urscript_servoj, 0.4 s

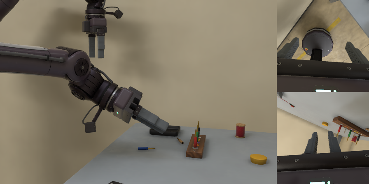R joints 13 86 -23 120 -35 -57 93, 551 -456 86, 75 -46 -48, 26 86 -43, 24. L joints 139 -9 -123 66 -77 60 157, 503 -46 250, 0 0 -100, 0 -100 0, 110. Torso joints 644. Camera 244 -1044 265, 38 91 -14, 92 -39 0
servoj([0.2354, 1.4965, -0.3969, 2.0909, -0.6157, -0.9960, 1.6182]) # right
rq_move(199) # right
servoj([2.4332, -0.1579, -2.1467, 1.1477, -1.3494, 1.0536, 2.7325]) # left
rq_move(0) # left
set_torso([0.644])

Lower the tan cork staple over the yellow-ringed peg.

servoj([0.3886, 0.9408, -0.2709, 1.8736, -0.7945, -1.2852, 1.5286]) # right
servoj([2.4350, -0.1593, -2.1493, 1.1450, -1.3515, 1.0577, 2.7289]) # left
